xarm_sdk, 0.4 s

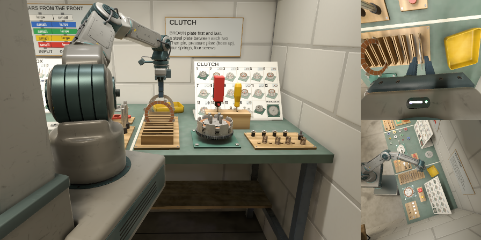R 718 91 909, 0 1 -100, 95 30 0, 18. Base. Camera -351 -319 1155, 91 27 -31, 29 -96 1
arm.set_servo_cartesian([718.3, 91.1, 909.1, 179.9, -0.6, 107.6])
arm.set_gripper_position(140)
base.move(0.0, 0.0, 0.0)

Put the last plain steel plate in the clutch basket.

arm.set_servo_cartesian([718.3, 91.0, 909.2, 179.9, -0.5, 107.6])
arm.set_gripper_position(1)
